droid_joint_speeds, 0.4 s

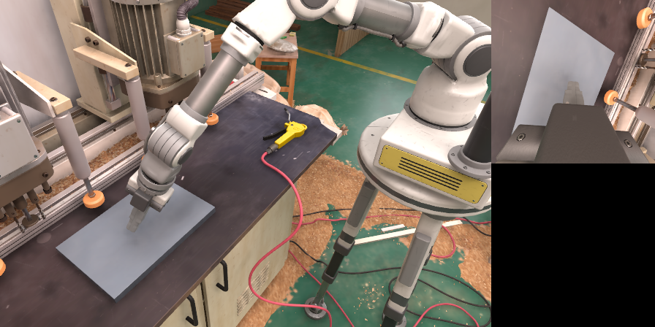R joints -44 65 18 74 -57 25 -11, 445 551 64, 35 27 -90, 87 25 42, 0. Torso joints 404. Camera -55 821 689, 45 -60 -66, -80 -60 0

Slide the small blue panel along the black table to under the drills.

[-0.01, 0.03, -0.01, -0.02, 0.00, 0.00, 0.00, 1.00, 0.000]
